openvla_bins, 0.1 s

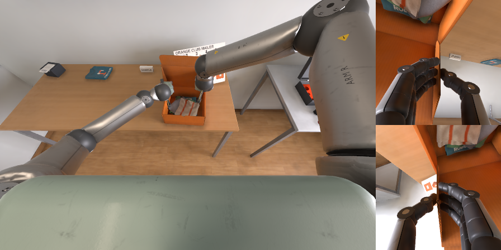R 95 -227 735, 13 -20 97, -97 -24 8, 0, tips 0 -8 144, 23 8 146, 0 8 146, -23 8 146. L -135 -229 762, -10 -37 92, -98 19 -3, 0, tips 0 8 144, 23 -7 145, 0 -8 146, -23 -9 146. Base. Head 0 60. Camera 1621, 0 -49 -87

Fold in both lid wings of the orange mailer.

128 128 128 128 128 128 0 128 128 128 128 128 128 128 128 128 128 128 128 128 128 128 128 128 128 0 128 128 128 128 128 128 128 128 128 128 128 128 128 128 128 128 128
